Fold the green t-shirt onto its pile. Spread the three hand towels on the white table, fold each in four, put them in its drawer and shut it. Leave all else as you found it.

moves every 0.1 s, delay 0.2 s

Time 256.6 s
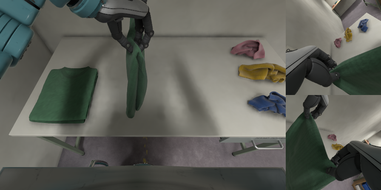C557 R494551315508599506583490555002t517540623i520557626m504557625e540496292 L495551368506599513406510466003t515459622i522442625m504440625e430539306 E500557

hold
hold
hold
hold
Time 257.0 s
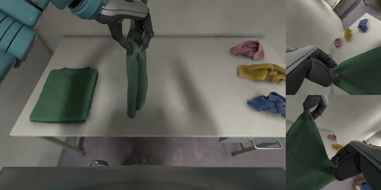C557 R494552315508599506583490555002t517540623i520557626m504557625e540496292 L495552368506599513406510466003t515459622i522442625m504440625e431540306 E500557

hold
hold
hold
hold
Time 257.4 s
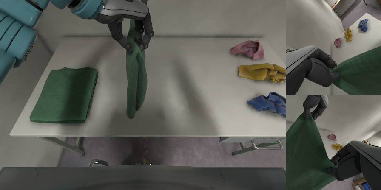C557 R494552315508599506583490555002t517540623i520557626m504557625e540496292 L495551368506599513406510466003t515459622i522442625m504440625e431539306 E500557

hold
hold
hold
hold
hold
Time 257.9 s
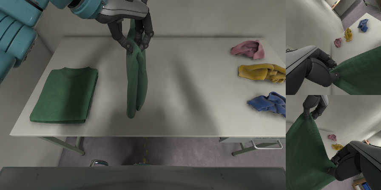C557 R494551315508599506583490555002t517540623i520557626m504557625e540496292 L495551368506599513406510466003t515459622i522442625m504440625e431539306 E500557

hold
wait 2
R503499504501495498500 L495499503501496498500
R506499508502490497500 L491499505501491496500
R509499510503489497500 L487499507501490495500
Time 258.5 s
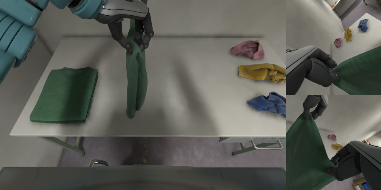C557 R494551316509599507582489556002t517540623i520557626m504557625e540496292 L495551368506599513407511466003t515459622i522442625m504440625e431539306 E500557

R511499512503489497500 L485499509502490495500
R512498514503489497500 L483499510502490496500
R511499515503488497500 L483499510501490496500
R511499516503488496500 L483499510501490495500
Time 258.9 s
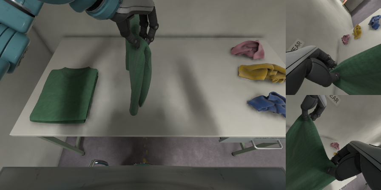C557 R498551321512599512571483568002t517540623i520557626m504556625e544494293 L489551371511598517414518453003t515459622i522442625m504440625e425543305 E500557

R510499517503489496500e513493497 L484499511501490495500
R508499518504490497500e511489494 L484499511502490496500
R506499518504490498500e511492496 L485499511503490496500
R506499520504490498500e512497499 L485499511503490496500
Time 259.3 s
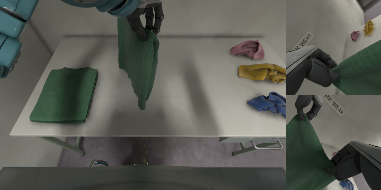C557 R503551328514597519558476578002t518540623i520557626m504556625e551493293 L482550376515597520423524441003t515459622i522442625m504440625e420545303 E500557

R506499523505490498500 L485500511503491496500
R506499525505490498500 L485500512503491496500
R505499525505490498500e515507506 L485499512504490496500
R504500525505490498500 L486499512504490496500
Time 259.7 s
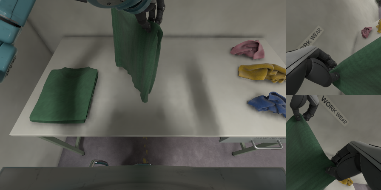C557 R505550337514595527545469584002t518540623i520558626m504556625e555491292 L476550381517595526433531432003t514459622i522442625m504440625e416547302 E500557

R504500525505490498500 L487500512503490496500
R503500526505490498500 L489500512503491496500
R503500525504490498500 L490499511503491496500
R503500525504492499500 L490500511503492497500
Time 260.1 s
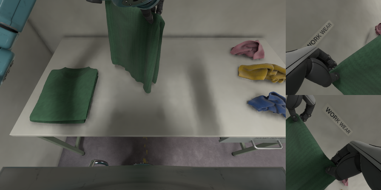C557 R507550349513593535531463587002t518540623i520558626m504556625e561493294 L470550386518592533446538425003t514459622i522442625m504440625e413550300 E500557

R502500525504494500500 L491501511503493498500
R501500526503494500500 L491500512503494498500
R501500527503494500500 L491500512503494498500
R502500527504495500500 L492500512503494498500
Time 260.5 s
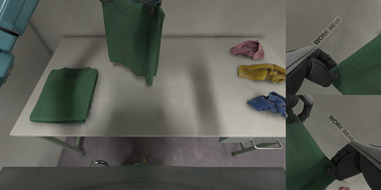C557 R507550360510591541521458588002t519540623i520558626m504556625e564496295 L466550391518590539456543421003t514459622i522442625m504439625e413551300 E500557

R502500527504495500500 L493500512503494499500
R501500526503494500500 L493499512503494499500
R501500526503494500500 L494500511503494498500
R501500524504495500500 L494500510503493498500
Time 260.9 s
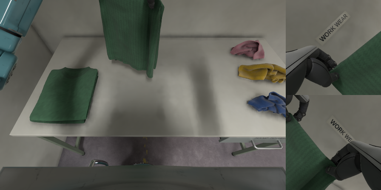C557 R508550371507589546514454588002t519540623i520558626m504556625e566499297 L463550397516588544464547419003t513459622i522442625m504439625e414552300 E500557

R501500523504495500500 L494500509503494498500
R501500520503494500500 L495499508503494498500
R501500518503494500500 L496500508503494498500
R501500514504495500500 L497500506503494499500
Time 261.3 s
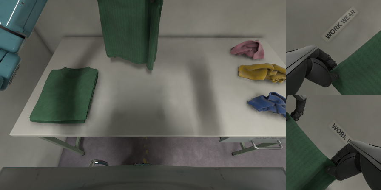C557 R508550382504586550507450586001t519540623i520558626m504556625e566503299 L460550401515586549473551419003t513459622i522442625m504439625e415552300 E500557

R501500510503495500500 L497500505502494499500
R501500505 L498500502501496499500
R501499502501499500500
L500500500
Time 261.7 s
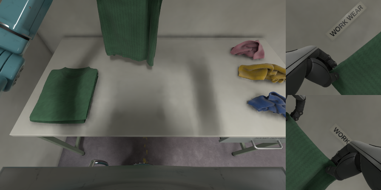C557 R508551387500585553500447585001t519540623i520558626m504556625e567506300 L458550404512584553481554418003t513459622i522442625m504439625e416554301 E500557

hold
hold
R500500500 B500502504
B499511517
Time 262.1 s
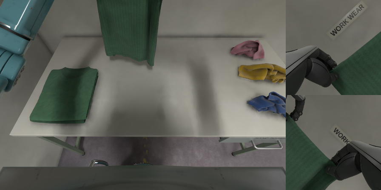C557 R508550388500584554500446584001t519541623i520558626m504556625e568506300 L459550404512584553481555418003t513459622i522442625m504439625e417554301 E500557

B498523534
B497533550
B497539560
B496542563
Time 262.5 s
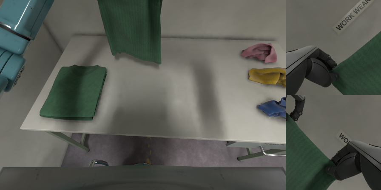C557 R508551388499584554500446584001t519541623i520558626m504556625e566506300 L458550404512584553481555418003t513459622i522442625m504439625e415554301 E500557

B496540560
B497534551
B498525538
B499513521
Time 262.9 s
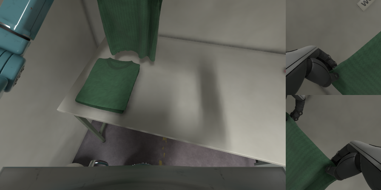C557 R508551388500584554500446584001t520541623i520558626m504556624e572506299 L459550404512584553481555418003t512459622i522443625m504439625e421554302 E500557

hold
hold
hold
hold
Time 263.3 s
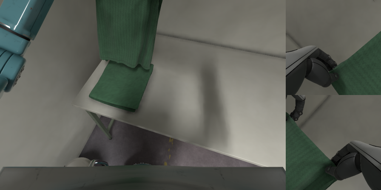C557 R508550388500584554500446584001t520541623i520558626m504555624e567506301 L459550404512584553481555418003t512459622i522443625m504439625e416554301 E500557

hold
hold
hold
hold
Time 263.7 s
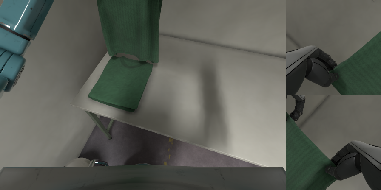C557 R508551388500584554500446584001t520541623i520558626m504555624e568506300 L459550404512584553481555418003t512459622i522443625m504439625e417554301 E500557

hold
hold
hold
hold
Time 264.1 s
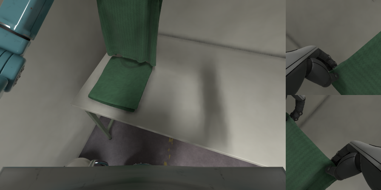C557 R508551388500584554500446584001t520541623i520558626m504555624e568506300 L459550404512584553481555418003t512459622i522443625m504439625e417554301 E500557

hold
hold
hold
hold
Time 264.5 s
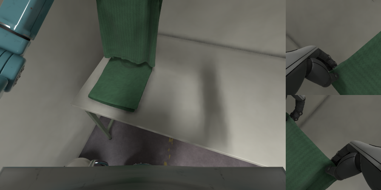C557 R508551388500584554500446584001t520541623i520558626m504555624e568506300 L459550404512584553481555418003t512459622i522443625m504439625e417554301 E500557

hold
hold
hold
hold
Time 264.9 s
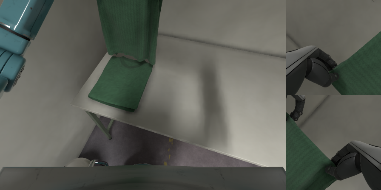C557 R508551388500584554500446584001t520541623i520558626m504555624e568506300 L459550404512584553481555418003t512459622i522443625m504439625e417554301 E500557

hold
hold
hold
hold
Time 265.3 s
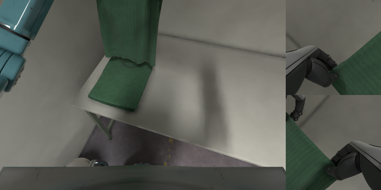C557 R508551388500584554500446584001t520541623i520558626m504555624e568506300 L459550404512584553481555418003t512459622i522443625m504439625e417554301 E500557

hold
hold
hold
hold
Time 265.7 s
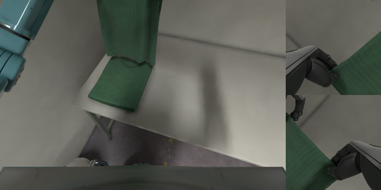C557 R508551388500584554500446584001t520541623i520558626m504555624e568506300 L459550404512584553481555418003t512459622i522443625m504439625e417554301 E500557

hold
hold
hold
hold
